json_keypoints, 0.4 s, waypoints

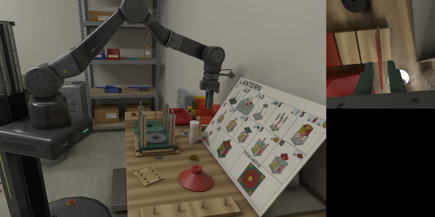R 678 265 117, 0 0 -100, 31 -95 0, 22. Base. Camera 688 -660 406, -22 92 -32, 97 24 3
{"arm": {"points": [677.7, 265.7, 237.2, 671.2, 285.4, 117.2, 684.0, 245.4, 117.3]}, "base": [0.0, 0.0, 0.000]}

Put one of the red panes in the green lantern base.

{"arm": {"points": [677.9, 266.0, 235.0, 674.8, 275.4, 114.9, 680.9, 256.3, 115.0]}, "base": [-0.1, 0.0, 0.000]}
